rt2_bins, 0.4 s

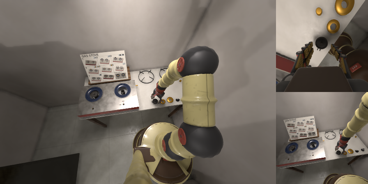R 435 16 82, 0 0 -100, -73 -68 0, 71. Base. Camera 41 194 956, 48 1 -88, 3 -100 0

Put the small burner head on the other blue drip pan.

0 130 127 103 129 127 126 196 128 128 128
